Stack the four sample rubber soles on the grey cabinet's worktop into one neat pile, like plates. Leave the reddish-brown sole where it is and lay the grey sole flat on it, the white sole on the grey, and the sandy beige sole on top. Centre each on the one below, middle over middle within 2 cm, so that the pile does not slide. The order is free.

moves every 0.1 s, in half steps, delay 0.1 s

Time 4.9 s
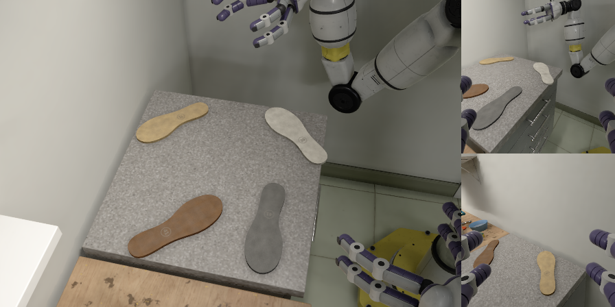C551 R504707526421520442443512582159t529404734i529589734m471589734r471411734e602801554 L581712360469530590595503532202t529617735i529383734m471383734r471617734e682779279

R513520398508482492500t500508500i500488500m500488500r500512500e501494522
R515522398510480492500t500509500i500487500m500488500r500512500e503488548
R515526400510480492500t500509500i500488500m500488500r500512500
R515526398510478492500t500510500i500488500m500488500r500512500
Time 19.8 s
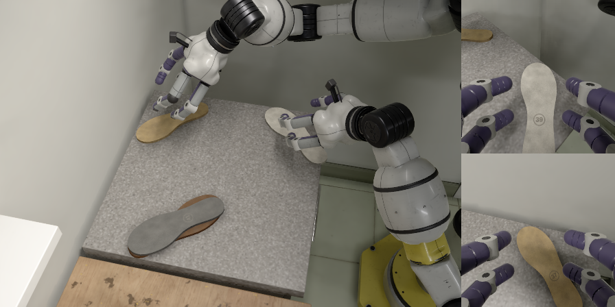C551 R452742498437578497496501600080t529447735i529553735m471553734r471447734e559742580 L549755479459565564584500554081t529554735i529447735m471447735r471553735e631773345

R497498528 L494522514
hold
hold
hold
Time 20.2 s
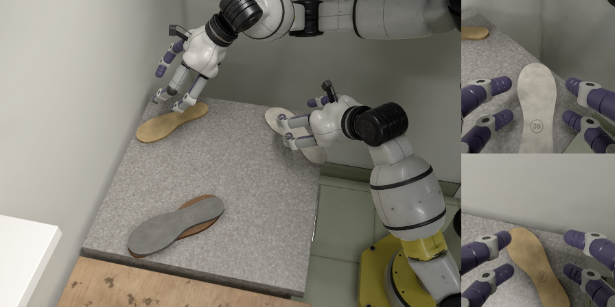C551 R451742500437578498497500600080t529447735i529553735m471553734r471447734e560741582 L549756480458564564584500555082t529554734i529446735m471446735r471553735e632774346

L498524506t500494500i500506500m500506500r500494500
L496544510t500488500i500512500m500512500r500488500e518522502
R500502500 L496542508t500488500i500512500m500512500r500488500e520524501
L500526504t500488500i500512500m500512500r500487500e514516500
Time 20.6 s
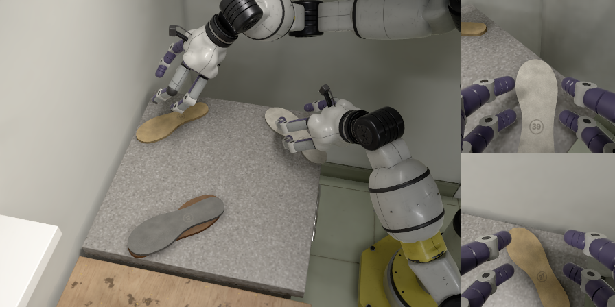C551 R451742500437578499498500600080t529447735i529553735m471553734r471447734e560741582 L548763482458564564584500555061t529543735i529456735m471456735r471544735e635777347

L502514500t500488500i500512500m500512500r500488500
Lt500488500i500512500m500512500r500487500
Lt500488500i500513500m500500499r500498500
Lt500488500i500513500m500499499r500500499
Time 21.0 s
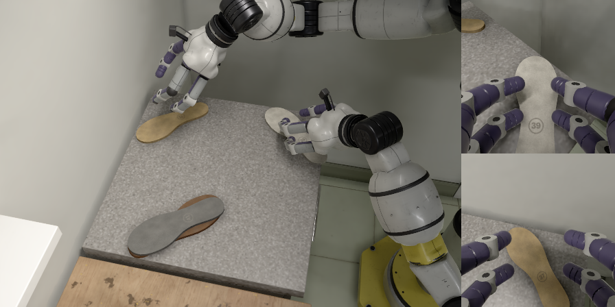C551 R451742500437578499498500600080t529447735i529553735m471553734r471447734e560741582 L549764482458564564584500555032t529528735i529470735m471464736r471535736e636778346

Lt500499499i500502499m500506498r500494498
Lt500498498i500504497m500514498r500487497
Lt500496497i500508496m500519496r500481496
L500500500t500492497i500512496m500520495r500480495
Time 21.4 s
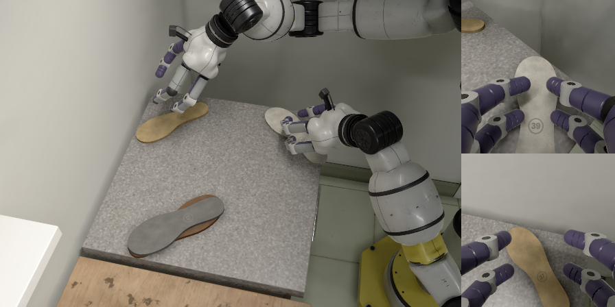C551 R452742500437578499498500600080t529447735i529553735m471553734r471447734e560741582 L549764482458564564584500555018t529522733i529478732m471466735r471533735e636778346

L500494502t500494499
L500486502i500504499
L500470500t500499500
L500456498
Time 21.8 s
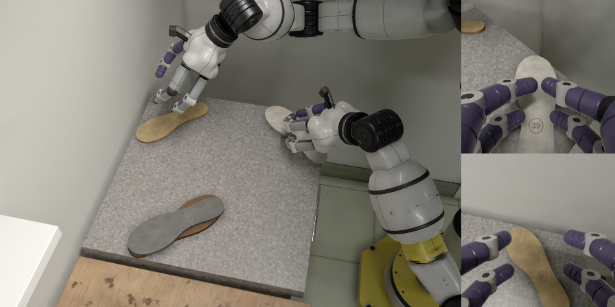C551 R451742500437578499498500600080t529447735i529553735m471553734r471447734e560741582 L548761482458564564584500555004t529516731i529487730m471467735r471532736e634776347

L500450500e478476509
L500454502e480478512
L500472502e488486508
L500490500
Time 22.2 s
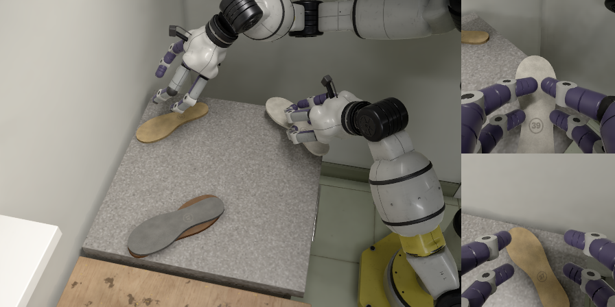C551 R451742500437578499498500600080t529447735i529553735m471553734r471447734e560741582 L549752482458564564584500555004t529516731i529487730m471467735r471532736e630772349

hold
hold
hold
hold
hold
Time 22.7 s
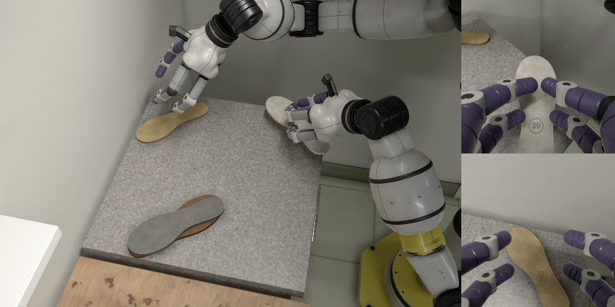C551 R451742500437578499498500600080t529447735i529553735m471553734r471447734e560741582 L549752482458564564584500555004t529516731i529487730m471467735r471532736e630772348

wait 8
L488492488500498500500
L473486477500494500500
L461482463500488500500e492490492
L453482455500480500500e494492494
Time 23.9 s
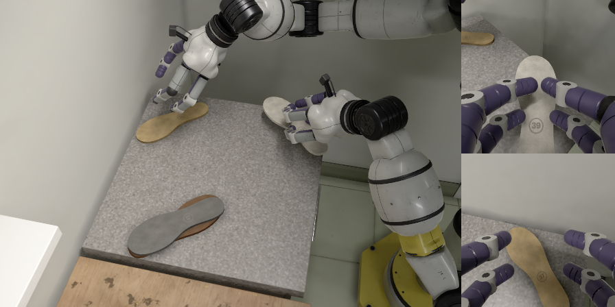C551 R451742500437578499498500600080t529447735i529553735m471553734r471447734e560741582 L545751479456564563582500557004t529516731i529487730m471467735r471532736e629770347

L445482449500472502500e494490496
L439482446500468502500e492488498
L439484444500464500500e484474482
L437486442500462500500e475458471
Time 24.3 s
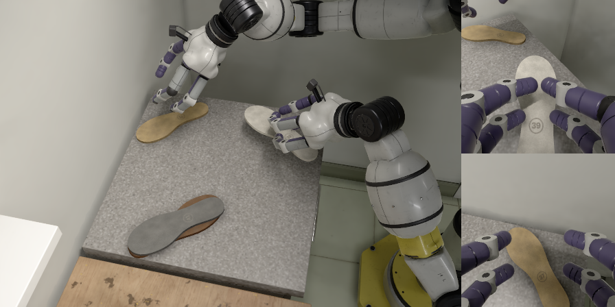C551 R452742500437577499498500600080t529447735i529553735m471553734r471447734e560741582 L531747467445564553568499573004t529516731i529487730m471467735r471532736e626767345

L439488444498462502500e473450465
L441490445498462502500e471444467
L443492447498462502500e469436469
L441494447500462502500e467426467
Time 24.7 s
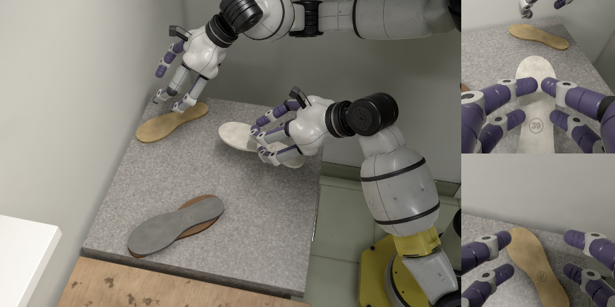C551 R451742500437578499498500600080t529447735i529553735m471553734r471447734e560741582 L515744453430564532542500591004t529516731i529487730m471467735r471532736e620754338

L441494447500462500500e465418471
L441494447500464500500e465412477
L443496449500466500500e468412485
L441498447498464500500e470408489
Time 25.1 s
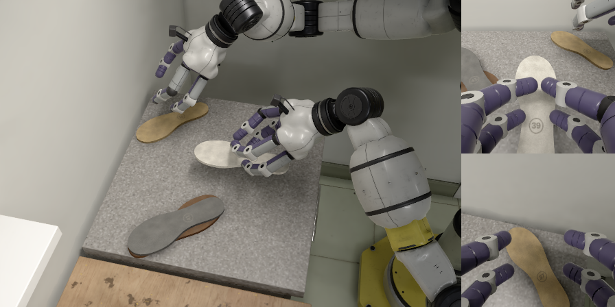C551 R451742500437578499498500600080t529447735i529553735m471553734r471447734e560741582 L503744442424564514517499598004t529516731i529487730m471467735r471532736e613736334

L439500446498464500500e468396497
L437500446500464500500e470388503
L437502446500464500500e474386511
L437504444500464498500e477390527
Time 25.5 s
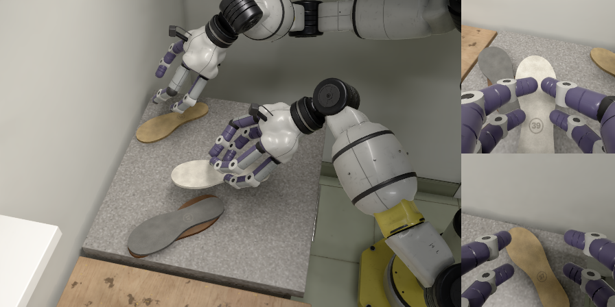C551 R451742500437578499498500600080t529447735i529553735m471553734r471447734e560741582 L489744430423563491489500599004t529516731i529487730m471467735r471532736e606713335

L435508444500466498500e481410540
L430510440500466498500e487430548
L435518442502470500500e489464552
L439524446502476500500e493494548
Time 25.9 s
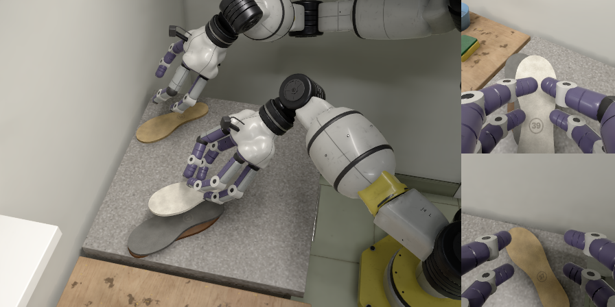C551 R451742500437578499498499600080t529447735i529553735m471553734r471447734e560741582 L474747416429564471462500592004t529516731i529487730m471467735r471532736e603698347

R500500500 L451536457500486502500e499510528
L463540467e498520512
L480536483500500502500e502518498
L492530490e502516494
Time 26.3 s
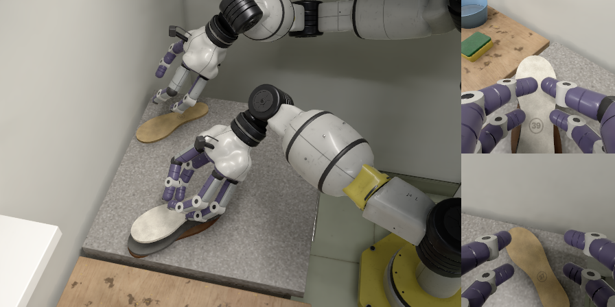C551 R451742500437578499498500600080t529447735i529553735m471553734r471447734e560741582 L464754407433565464452500588004t529516731i529487730m471467735r471532736e602701353

L498524498500502502500
L500516500
hold
L502502500
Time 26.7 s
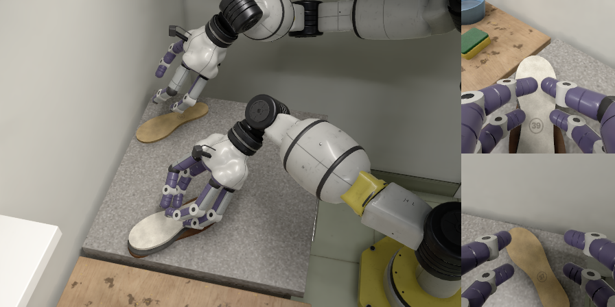C551 R451742500437578499498500600080t529447735i529553735m471553734r471447734e560741582 L463758406432564464453500588004t529516731i529487730m471467735r471532736e603703352

hold
hold
hold
hold
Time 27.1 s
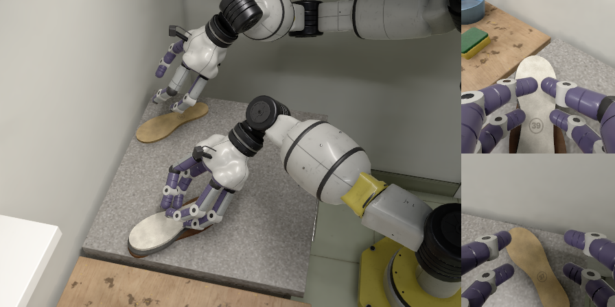C551 R451742500437578499498500600080t529447735i529553735m471553734r471447734e560741582 L463759406432564464453500588004t529516731i529487730m471467735r471532736e603703352

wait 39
Re501524480
Re503544460
Re503548454
Re501544452
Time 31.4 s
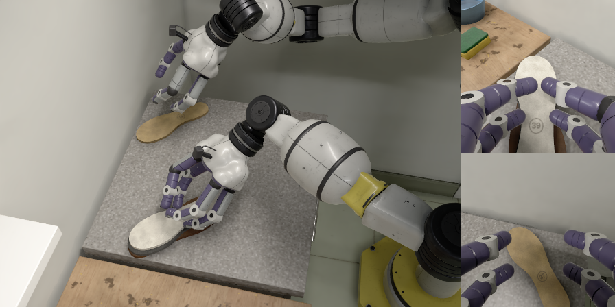C551 R451742500437578497497501600080t529447735i529553735m471553734r471447734e561749576 L463759406432564464453499588004t529516731i529487730m471467735r471532736e603703352

Re501544446
R500500498502502500500e503542444
Re503540442
Re503536444
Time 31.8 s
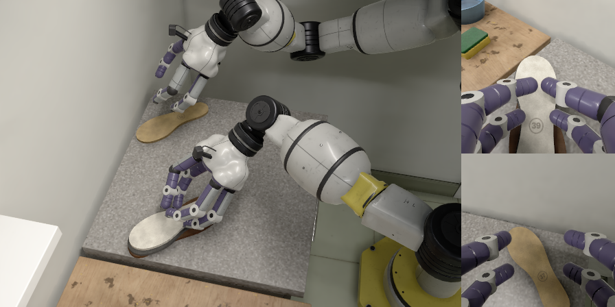C551 R451741499437578497496501600080t529447735i529553735m471553734r471447734e561758565 L463759406432564464453500588004t529516731i529487730m471467735r471532736e603703352

R500502500e503524460
Re502510482
hold
hold
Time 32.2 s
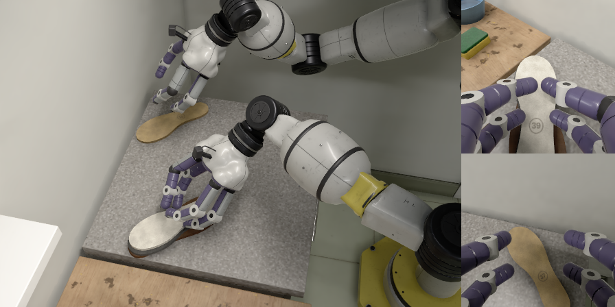C551 R452742500437578497497501600080t529447735i529553735m471553734r471447734e562761560 L463759406432564464453500588004t529516731i529487730m471467735r471532736e603703352

hold
hold
hold
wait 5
R500506502500492500500t500502500i500497500m500497500r500503500 L500502500t500503501i500497501m500515496r500485495
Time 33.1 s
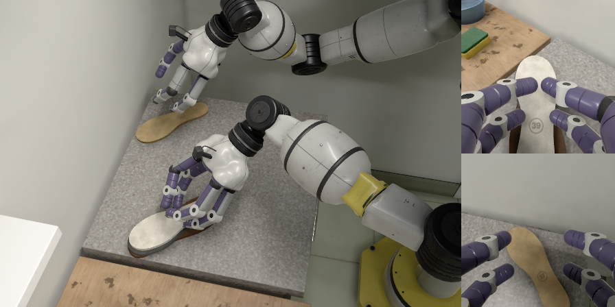C551 R451742500437578498497500600080t529447735i529553735m471553734r471447734e562761559 L463759406432564464453500588004t529516731i529487730m471467735r471532736e603703352

R502514504500482500500t500505499i500493499m500493499r500507499 L500506500t500516503i500483504m500502498r500499498e498490502
R502522506500472500500t500502500i500497500m500498500r500502500 Lt500530503i500468504m500487499r500514499
R502526506498466500500t500499500i500502500m500501500r500498500 Lt500529502i500466503m500482499r500519499
R502528506498464500500m500503501r500497501 Lt500519500m500481500r500519500
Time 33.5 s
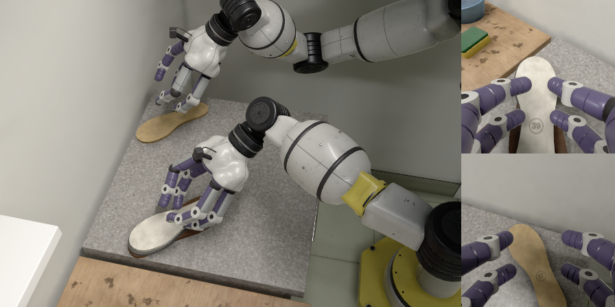C551 R452746500439578487479499598074t529449734i529549734m471550734r471450734e566764566 L463760406432564464453499588059t529544734i529459734m471457734r471542735e603702352

R502532506498462500500 L500496500t500508500m500491500r500509500
R502532504498466500500 L500478500e500474498
R500532504498470500500 L504456498e498458496
R500532502498476500500 L512434494e500454486
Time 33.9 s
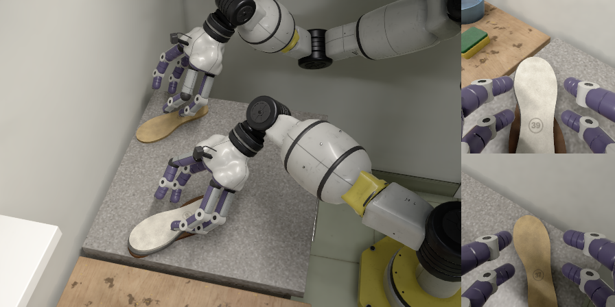C551 R452752500444578473456500590078t529448734i529552734m471552735r471448735e571766574 L463756406432564464453499588077t529551734i529449734m471448734r471551735e602697351

R500530502498482500500e514506520 L522426489e503460472
R498520500 L536418481500502498500
L551412473500506498500
L565418466500508498500
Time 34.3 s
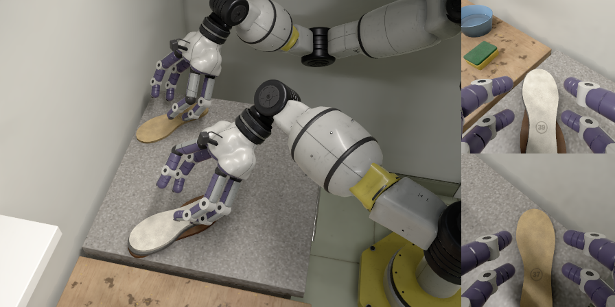C551 R452757500447578466447501585078t529448734i529552734m471552735r471448735e573767577 L471737403430563466456499590078t529552734i529449734m471448734r471551735e604688339

L571428460500510498500
R500502500 L577440458500512498500
L583446454498512498500
L587452452498514496500
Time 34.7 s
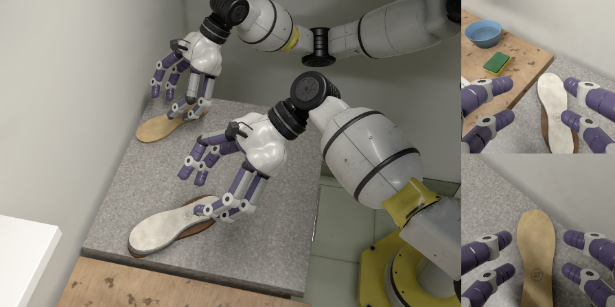C551 R452757500447577466447501585078t529448734i529552734m471552735r471448735e574767577 L486724395426562473464499593078t529552734i529449734m471448734r471551735e611681315

L587458454500514496500
L591462452500514496500
L593468450500516496500
L591472452500516496500
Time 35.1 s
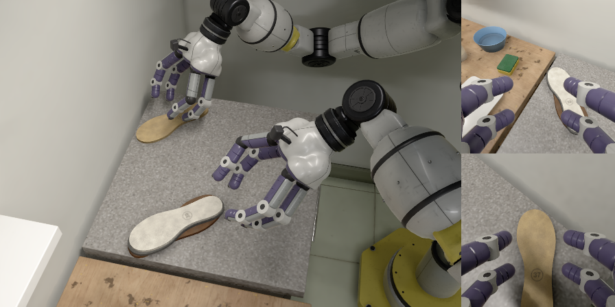C551 R452757500447577466447501585078t529448734i529552734m471552735r471448735e574767577 L506715385423561482477499597078t529552734i529449734m471448734r471551735e624677292

L593474450500514496500
L593478450498514496500
L595480450498514496500
L597486450500512496500e574518426
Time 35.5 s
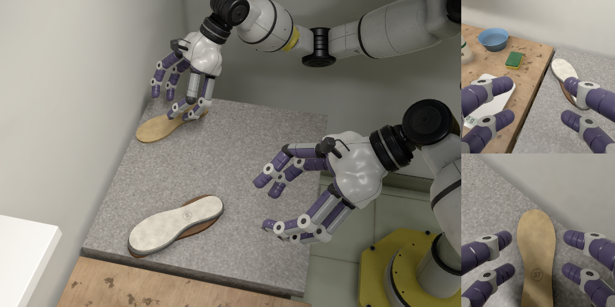C551 R452757500447577466447501585078t529448734i529552734m471552735r471448735e574767577 L526709375420560492490500599078t529552734i529449734m471448734r471551735e640677271

L595488450500510496500e574528430
L585492454500508496500
L577494458500506496500
L563498466
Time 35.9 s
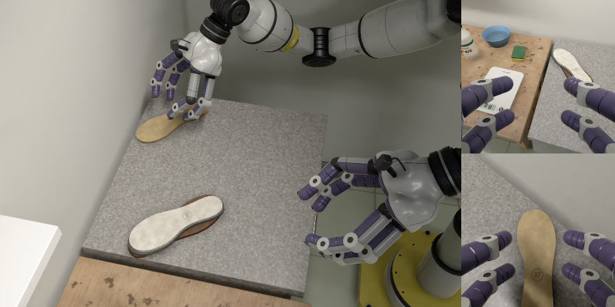C551 R452757500447577466447501585078t529448734i529552734m471552735r471448735e574767577 L546706364420560499498500600078t529552734i529448734m471448734r471551735e658682256

L545500477500500496500
L524502487498500496500
hold
hold
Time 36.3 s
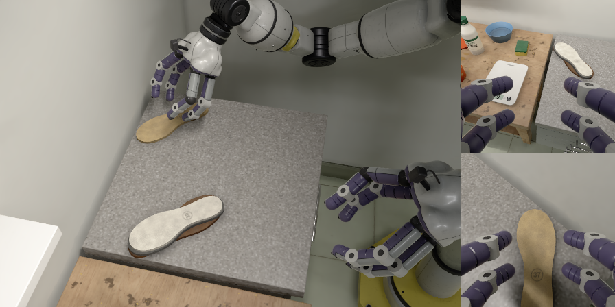C551 R452757500447578466447500585078t529448734i529552734m471552735r471448735e574767577 L555706360420561500500500600078t529552734i529448734m471448734r471551735e663682253

hold
R494522496t500505500i500494500m500494500r500506500
R490542494t500511500i500488500m500488500r500512500
R490546494t500512500i500488500m500488500r500512500
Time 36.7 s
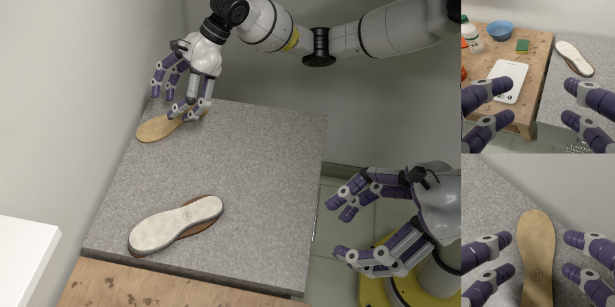C551 R452760499447578466447500585073t529451734i529549734m471549735r471451735e575769576 L555706360421561499499500600078t529552734i529448734m471448734r471551735e663681253

R494530498t500512500i500488500m500488500r500512500
R500510500t500511500i500488500m500488500r500512500
Rt500511500i500488500m500487500r500512500
R500502500502500500500t500511500i500488500m500487500r500513500
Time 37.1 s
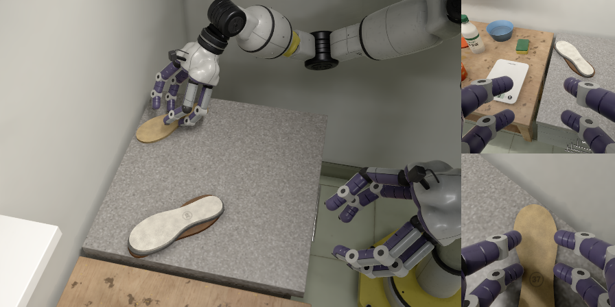C551 R451765499447578466447500585041t529467734i529533734m471534735r471465735e576770576 L555706360421561499499500600078t529552734i529448734m471448734r471551735e662681253

Rt500511500i500488500m500487499r500514499
Rt500503500i500498500m500496498r500504498
R498506502t500499499i500499498m500492496r500508496
Rt500500498i500496497m500487495r500513495
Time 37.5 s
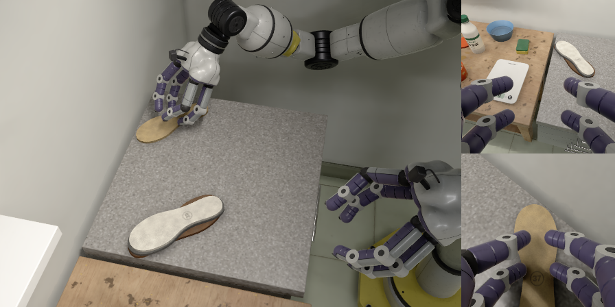C551 R450765499447578467447500585022t529476734i529524734m471531736r471467736e576770576 L555706360421561499499500600078t529552734i529448734m471448734r471551735e662681253

Rt500505497i500491496m500483494r500518494
R500496500m500483494
R500486500
R500470500
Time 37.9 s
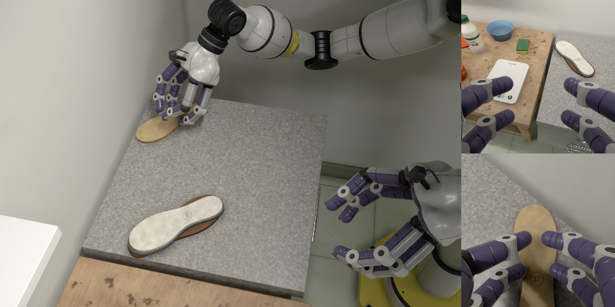C551 R450764499447578467447500585010t529480731i529516730m471531735r471468735e575770576 L555706360421561499499500600078t529552734i529448734m471448734r471551735e662681253

R500456500
R500450500
R500456500
R498470500
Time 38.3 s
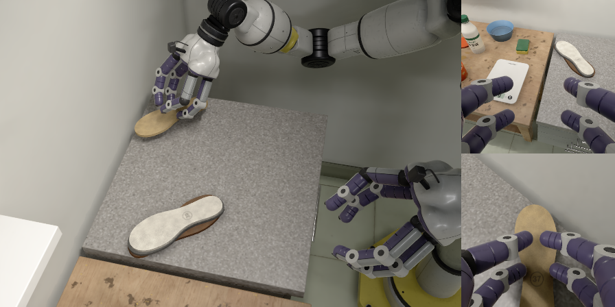C551 R450754499447578467447500585009t529480731i529515730m471531735r471468735e571765575 L555706360421561499499500600078t529552734i529448734m471448734r471551735e662681253

hold
hold
hold
hold
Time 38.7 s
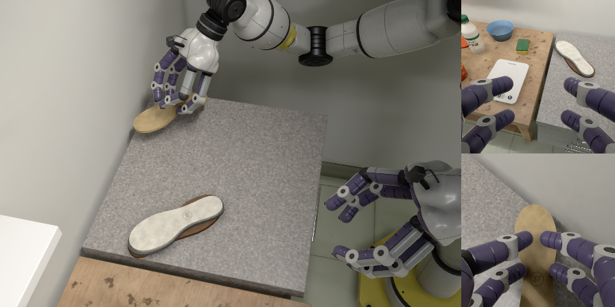C551 R450753499447578467447500585009t529480731i529515730m471531735r471468735e570764574 L555706360421561499499500600078t529552734i529448734m471448734r471551735e662681253

hold
hold
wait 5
R502486488
R503472472502500498500
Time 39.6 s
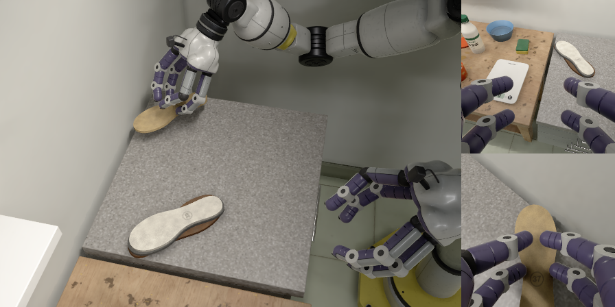C551 R450753499447578467447500585009t529480731i529515730m471531735r471468735e570764574 L555706360421561499499500600078t529552734i529448734m471448734r471551735e662681253

R507460452504500494500
R508460436508500488500
R508460420510502484500
R508460406512502482500e434432414
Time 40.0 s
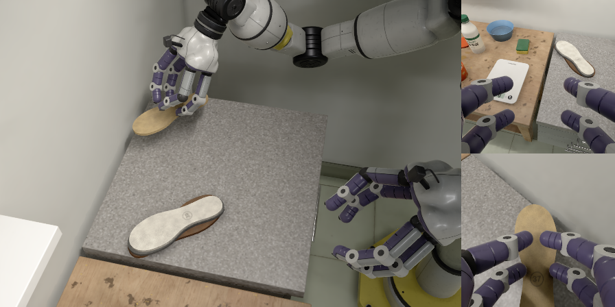C551 R452744485453583471447500585009t529481731i529515730m471531735r471468735e559756561 L555706360421561499499500600078t529552734i529448734m471448734r471551735e662681253

R511462394512502482500e434410430
R513468392512502484500e441398451
R513474392508502488500e453400465
R513482392502500492500e465414471
